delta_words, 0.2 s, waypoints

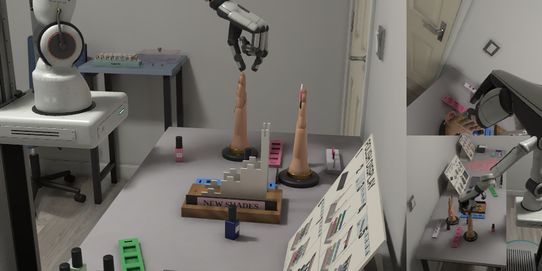R 131 354 1633, 1 100 1, 99 0 -17, 4, tips 21 49 176, 22 85 178, 9 62 105, -14 57 94, -30 55 85. Base. Camera 627, 0 33 94, 100 1 0

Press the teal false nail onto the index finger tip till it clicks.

R left 3 down 15 near 1 tipaway 0 open 1t500499500i500501500m500500500r500500500l500500500 B500500500
